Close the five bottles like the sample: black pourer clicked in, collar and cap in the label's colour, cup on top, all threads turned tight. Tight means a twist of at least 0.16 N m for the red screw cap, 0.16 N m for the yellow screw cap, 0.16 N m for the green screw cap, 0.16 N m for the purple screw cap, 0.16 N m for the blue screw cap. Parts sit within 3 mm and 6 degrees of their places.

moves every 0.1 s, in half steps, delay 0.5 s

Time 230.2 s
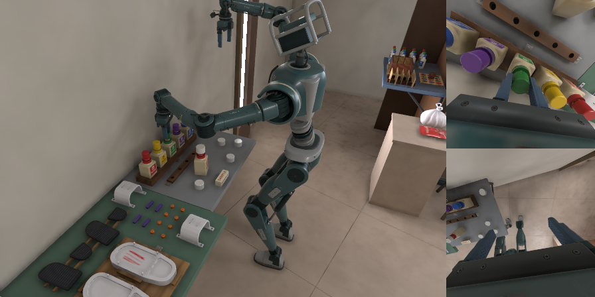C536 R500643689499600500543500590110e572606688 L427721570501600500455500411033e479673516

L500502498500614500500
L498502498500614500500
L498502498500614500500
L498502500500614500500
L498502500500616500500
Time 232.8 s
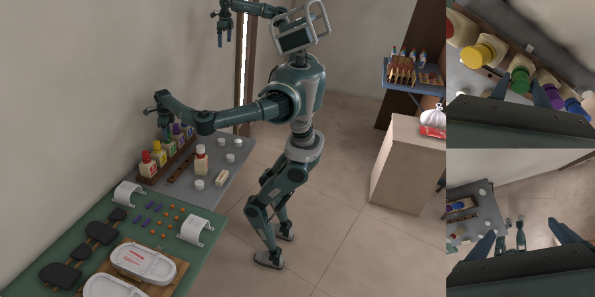C536 R499642689499600500543500590110e572606688 L427722569499600500486500599044e479670515

L502500500500384500500
L502500502500388500500
L500500502500386500500
L500500500500386500500
L502500500500386500500
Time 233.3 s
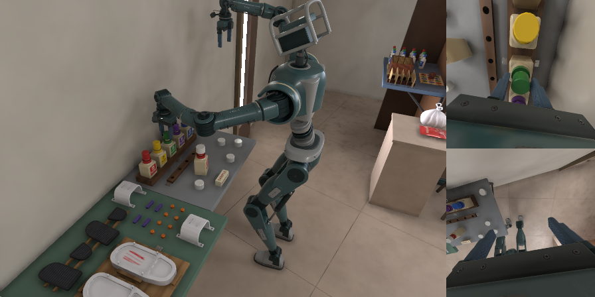C536 R499642689499600500543500590110e572606688 L427722569500600499403500524044e479671515

L502500502500386500500
L500500502500386500500
L500500502500386500500e500500500
L500500502500386500500
L498500500500386500500
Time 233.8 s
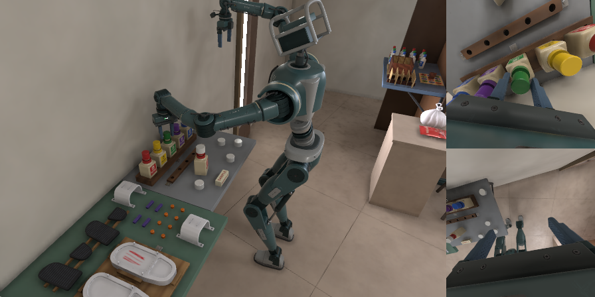C536 R499642689499600500543500590110e572606688 L427722569501600499425500434044e479673516

L498500502500386500500
L500500502500386500500
L500500502500388500500
L498500500500386500500
L498500500500386500500
